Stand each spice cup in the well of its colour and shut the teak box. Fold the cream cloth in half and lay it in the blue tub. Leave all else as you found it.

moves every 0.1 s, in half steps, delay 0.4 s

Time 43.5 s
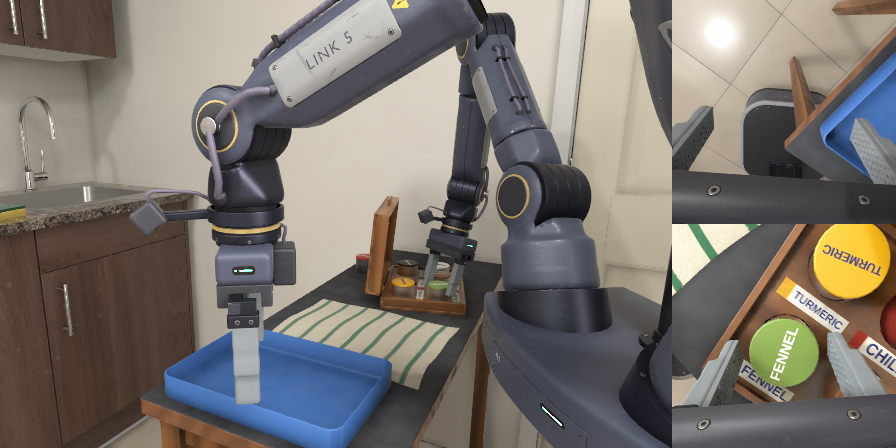C513 R558593503476596487454500589068e570462487 L479560358500600500488500599110e541464329

R501390503499562502500
R501382503499568502500
R501378503500570500500e570460361
R502374507500574500500e553476362
R497376514498578499500e525490375
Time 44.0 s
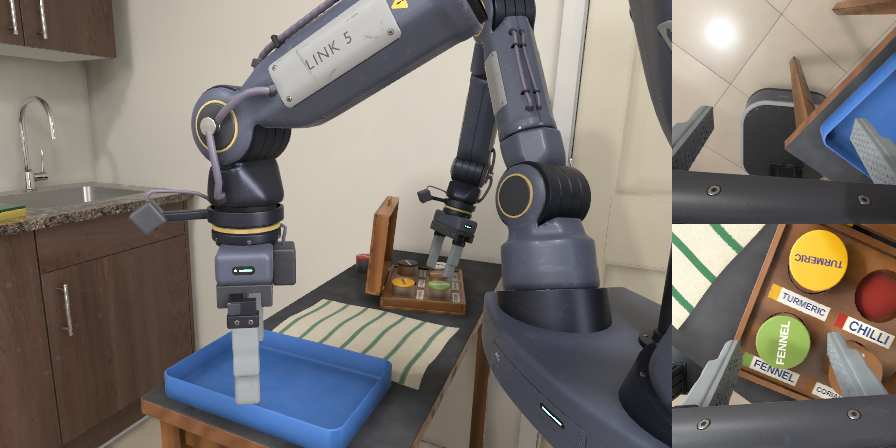C513 R558579504473596495480500598068e574454476 L479560358500600500488500599110e541464329

R488388530498584499500e497496412
R467424558498588499500e467498478
R447460585500588500500e453498539
R439490597499582502500
R438502599499578502500
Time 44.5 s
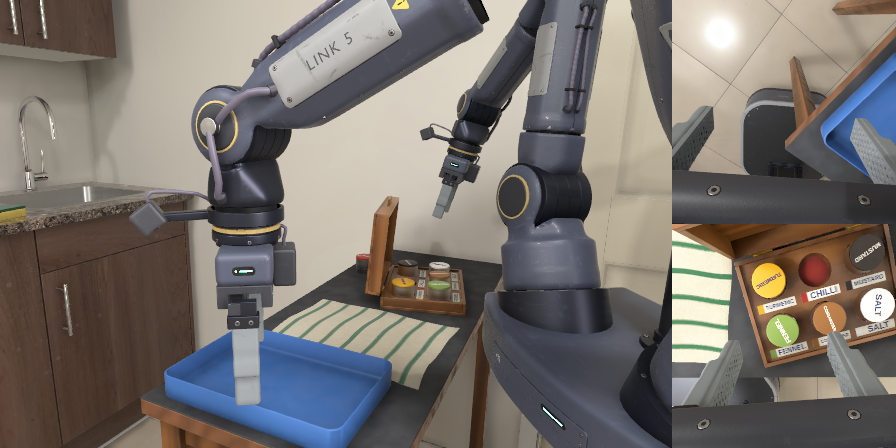C513 R557546507476596513546500589068e589445440 L479560358500600500488500599110e541464329

R439508595501574503500
R440506591501570503500
R439506595501574503500
R439506597502576501500
R434510598502578501500
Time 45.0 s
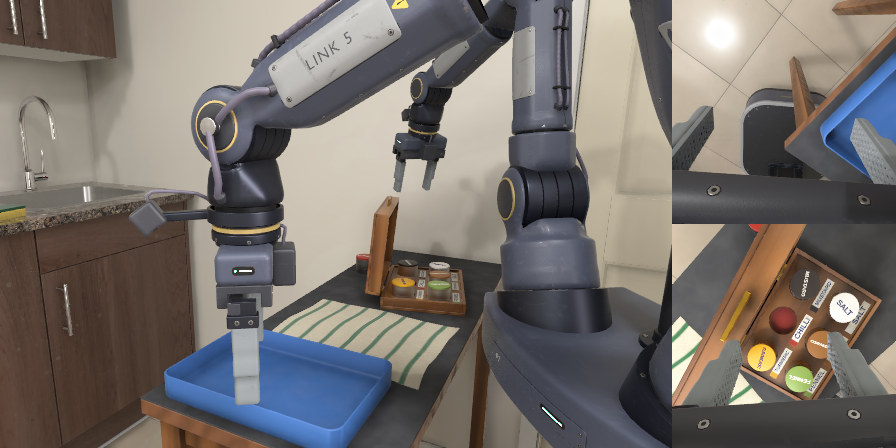C513 R543539530492596525595499532068e579445450 L479560358500600500488500599110e541464329

R435514596502582501500
R446528583502582501500
R460558560502588501500
R475590536500590500500e427602563
R491610514500588500500e445594549
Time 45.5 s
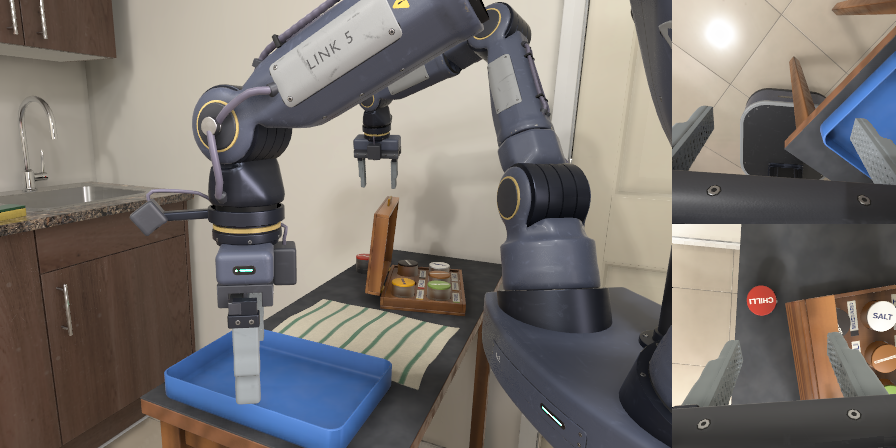C513 R526542556510596525593500464068e576460486 L479560359500600500488500599110e541464329

R501618498502582501500e460582537
R505606493502572501500
R503586492502558501500
R502564494502544501500
R501544496502530501500
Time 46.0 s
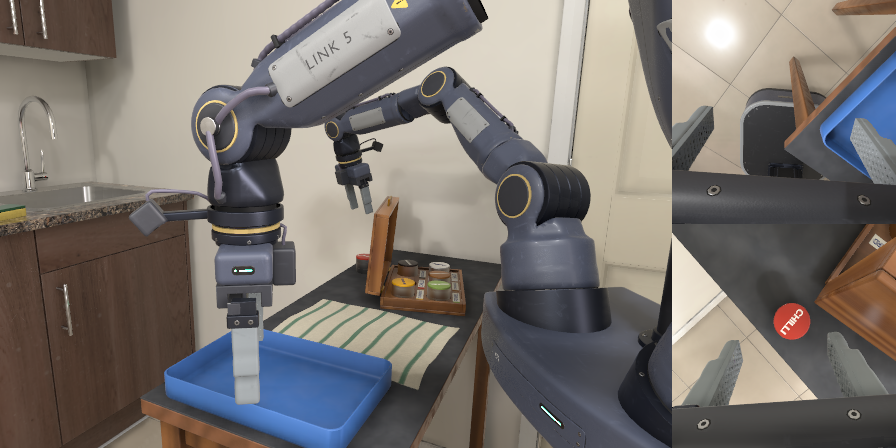C513 R519563568526596510538499408068e558486506 L478560358500600500488500599110e541464329

R503518499500514500500
hold
hold
R507516498
R511536498
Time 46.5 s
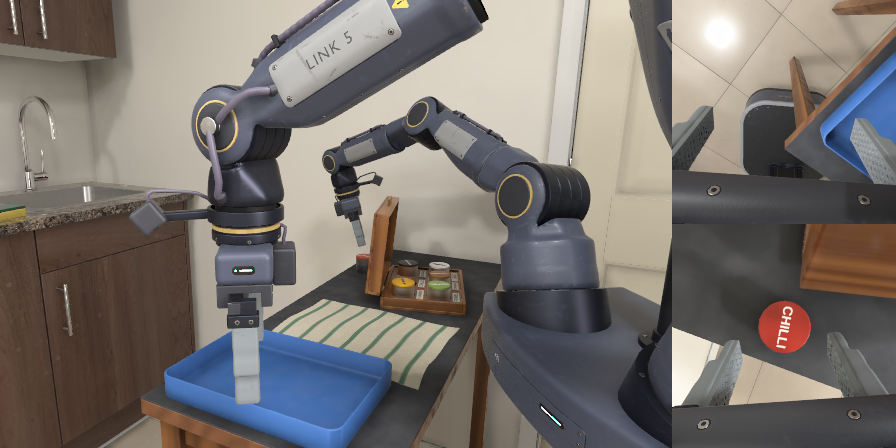C513 R519582567528596499496500400068e552501511 L479560358500600500488500599110e541464329

R514546496
R514542496
R514536496
R510528497
R505514498
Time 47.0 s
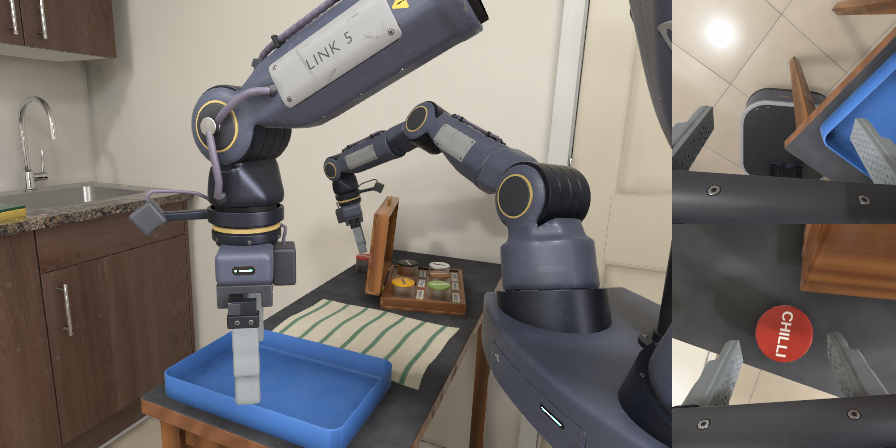C513 R520587566528596498495500400068e552503512 L479560358500600500488500599110e541464329

hold
hold
hold
R501496498502500501472
hold
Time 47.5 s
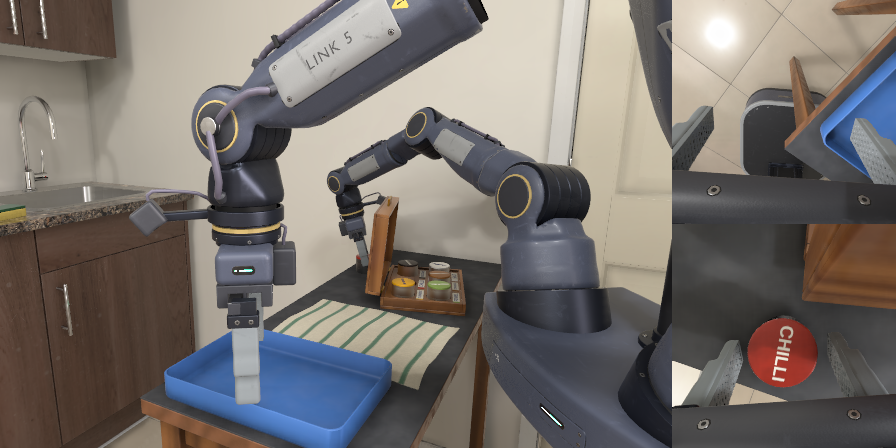C513 R522595566528596498495500400068e552506513 L479560358500600500488500599110e541464329

R503498499
hold
hold
hold
R503478499500492500500e508492501
R502444501500476500500
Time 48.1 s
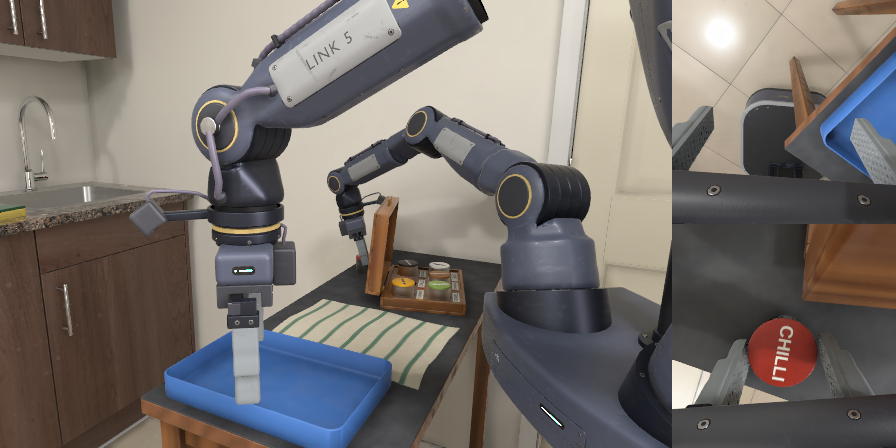C513 R522595566528596499495500400055e552505513 L479560358500600500488500599110e541464329

R501406503499462502500
R502382501500452500500
R502374501500448500500
R499370502500444500500e527432471
R501370503498444499500e529440472
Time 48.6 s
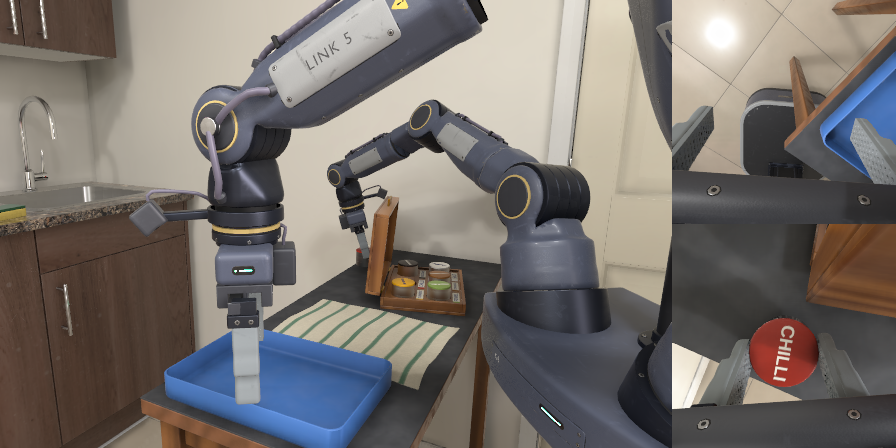C513 R522590566528596501503500400051e554502512 L479560358500600500488500599110e541464329

R504370501498444499500e528444469
R515380486500438500500e542430458
R538404458500426500500e567412436
R559436434500420500500
R576470416500422500500
